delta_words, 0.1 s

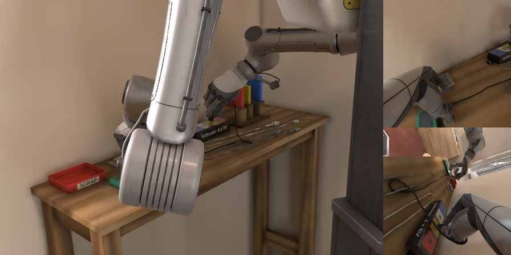R 45 381 1280, -46 81 36, -68 -6 -73, 0, tips 17 41 133, 18 58 134, 7 49 67, -11 47 60. L -126 409 998, 21 96 20, 68 1 -73, 15, tips 16 -29 122, 18 -73 123, 7 -47 80, -11 -44 71. Base. Camera 449, -1 31 95, 100 4 0

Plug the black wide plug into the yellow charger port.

R down 9 away 1 tipaway 0t504536482i508466480m500500500r500500500 L right 0 close 1t500500500i500500500m500500500r500500500 B500500500
